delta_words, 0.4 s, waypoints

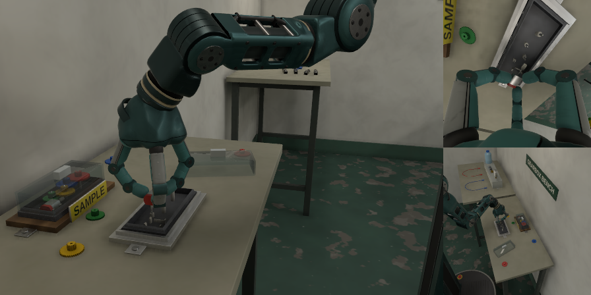R -97 264 540, 0 100 1, 97 0 -25, 22, tips 0 -20 136, 16 10 136, -17 10 136. Base. Camera 315, 0 32 95, 100 -1 0

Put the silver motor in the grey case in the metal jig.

R right 2 down 4 near 10 tipaway 0 close 15t500507495i492493494m508493493 B500500500
